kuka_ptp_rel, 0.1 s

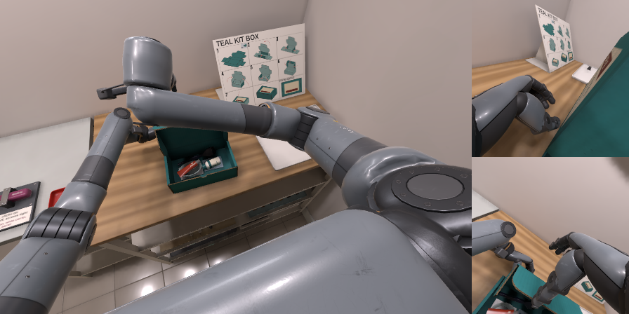R joints 53 27 -51 113 21 -103 71, 568 8 1131, 8 -1 -100, 99 -6 9, 96, tips 17 -11 123, 29 104 124, 6 104 125, -18 104 121. L joints 44 14 -23 50 87 -68 -17, 614 -5 903, -49 -58 -65, -77 64 0, 28, tips 17 -25 124, 26 -69 125, 6 -69 125, -15 -70 121. Torso joints 756. Base. Camera 115 -26 1497, 51 -20 -84, -36 -93 0

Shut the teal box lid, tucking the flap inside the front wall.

R: PTP_REL {A1 -0.18, A2 0.06, A3 0.28, A4 -0.45, A5 0.64, A6 0.38, A7 -0.42}
R: GRIP(90.3)
R: SET_thumb({thumb_x 0.5, thumb_y 3.3, thumb_z 0.1})
R: SET_index({index_x 0.0, index_y -2.3, index_z 0.1})
R: SET_ring({ring_x 0.1, ring_y 0.9, ring_z 0.2})
L: PTP_REL {A1 0.67, A2 -0.24, A3 0.05, A4 -1.16, A5 0.26, A6 -0.43, A7 -0.77}
L: GRIP(28.8)
